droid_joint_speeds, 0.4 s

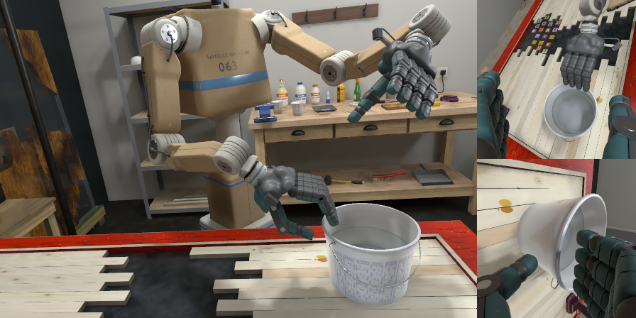R joints 7 14 96 -136 63 139, 580 -186 171, 57 48 -67, 51 43 74, 57, tips 0 -43 180, 43 40 183, 14 40 183, -14 40 183, -43 40 183. L joints 59 9 59 64 -99 -3, 651 -31 431, -5 -76 -64, -87 35 -35, 156, tips 0 97 180, 43 -93 183, 14 -93 183, -14 -93 183, -43 -93 183. Torso joints 733. Camera 1029 -767 595, -74 59 -32, 64 76 -10

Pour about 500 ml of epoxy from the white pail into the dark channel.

[0.19, -0.12, -0.21, -0.35, 0.25, 0.09, 0.70, 0.000, 0.014, 0.000, 0.000, -0.014, 0.000, 0.000, -0.014, 0.000, 0.000, -0.014, 0.000, 0.000, -0.014, 0.000, 0.00, 0.00, 0.01, 0.00, 0.00, 0.00, 0.00, 0.000, 0.000, 0.000, 0.000, 0.000, 0.000, 0.000, 0.000, 0.000, 0.000, 0.000, 0.000, 0.000, 0.000, 0.000, 0.000]
